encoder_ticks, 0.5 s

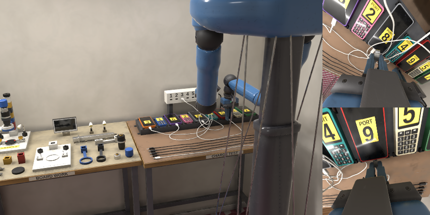R joints -19 10 93 0 -104 20, 471 -78 870, -1 0 -100, -1 -100 0, 11. L joints -19 16 97 0 -113 48, 497 72 937, 0 0 -100, 48 -88 0, 15. Torso joints 744. Base. Camera -1218 745 1608, 91 -23 -34, -25 -97 -3
1829,2162,3107,2051,870,2275,11,1831,2228,3155,2047,762,2593,15,744,0,0,2048

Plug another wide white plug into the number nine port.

1834,2181,3080,2046,891,2264,0,1833,2232,3147,2048,765,2591,0,744,0,0,2048
